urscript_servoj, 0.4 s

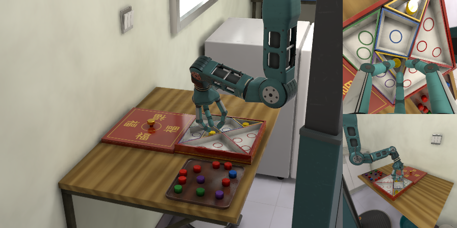R joints 0 -10 111 -29 -81 -143, 323 -63 58, -21 -7 -97, -74 67 11, 27, tips 0 -22 152, 19 11 152, -19 11 152. Torso joints 804. Base. Camera -495 1176 820, 57 -70 -43, -79 -61 -4
servoj([-0.0048, -0.1711, 1.9314, -0.5129, -1.4218, -2.4939])
rq_move(208)
set_thumb([0.000, -0.022, 0.152])
set_index([0.019, 0.011, 0.152])
set_middle([-0.019, 0.011, 0.152])
set_torso([0.804])
set_base([0.000, 0.000, 0.0000])

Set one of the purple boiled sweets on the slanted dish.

servoj([-0.3599, -0.2337, 2.0292, -0.5794, -1.6048, -2.3516])
rq_move(205)
set_thumb([0.000, -0.023, 0.153])
set_index([0.020, 0.011, 0.152])
set_base([0.000, 0.000, -0.0003])
